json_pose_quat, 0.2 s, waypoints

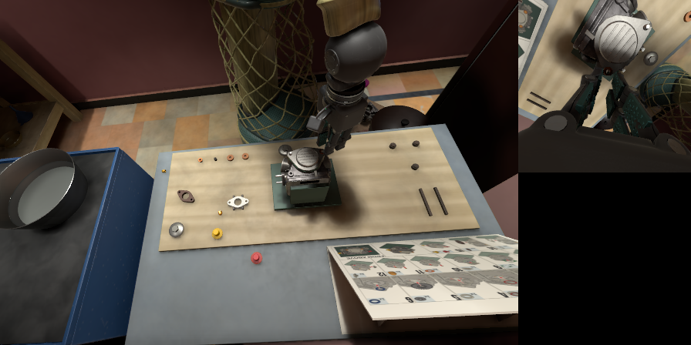R 649 -516 187, 0 0 -100, -92 39 0, 18. Camera 785 -843 670, -39 29 -87, 74 67 -10
{"arm": {"position": [0.649, -0.516, 0.187], "rotation": [0.001, -0.552, 0.834, 0.001], "gripper": 0.018}}

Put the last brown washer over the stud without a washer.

{"arm": {"position": [0.639, -0.521, 0.195], "rotation": [0.001, -0.529, 0.849, 0.001], "gripper": 0.030}}
